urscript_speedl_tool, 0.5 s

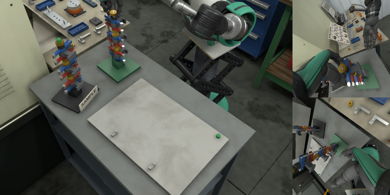R -139 832 1262, 51 17 -84, -42 90 -8, 96, tips 15 -12 123, 21 106 124, 4 106 125, -13 107 122, -28 104 102. L -150 737 1087, 0 100 -1, 87 0 -49, 26, tips 16 -26 124, 24 -66 125, 6 -67 125, -10 -43 56, -22 -41 51. Base. Camera 1079, -1 77 63, 100 1 0

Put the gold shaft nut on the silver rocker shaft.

speedl(in_tool([0.000, 0.000, 0.000, 0.00, 0.00, 0.00]), a=5) # right
rq_move(0) # right
set_thumb([0.000, 0.000, 0.000]) # right
set_index([0.000, 0.000, 0.000]) # right
set_middle([0.000, 0.000, 0.000]) # right
set_ring([0.000, 0.000, 0.000]) # right
set_little([0.000, 0.000, 0.000]) # right
speedl(in_tool([-0.007, -0.002, -0.002, 0.01, 0.01, 1.63]), a=5) # left
rq_move(227) # left
set_thumb([0.000, 0.000, 0.000]) # left
set_index([0.000, 0.000, 0.000]) # left
set_middle([0.000, 0.000, 0.000]) # left
set_ring([0.000, 0.000, 0.000]) # left
set_little([0.000, 0.000, 0.000]) # left
set_base([0.000, 0.000, 0.000])
